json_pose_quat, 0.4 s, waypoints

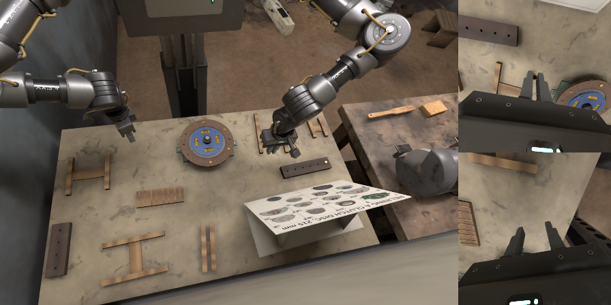R 299 -251 112, 0 0 -100, -94 -34 0, 43. L 462 242 121, 0 0 -100, -4 -100 0, 9. Base. Camera 803 -69 878, -42 18 -89, 22 97 9
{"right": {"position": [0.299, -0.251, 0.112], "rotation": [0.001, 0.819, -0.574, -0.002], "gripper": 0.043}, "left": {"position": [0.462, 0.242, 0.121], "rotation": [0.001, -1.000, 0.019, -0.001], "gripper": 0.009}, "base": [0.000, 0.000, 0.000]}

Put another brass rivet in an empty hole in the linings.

{"right": {"position": [0.299, -0.252, 0.112]}, "left": {"position": [0.422, 0.084, 0.121], "rotation": [0.000, -1.000, 0.019, 0.000], "gripper": 0.000}}
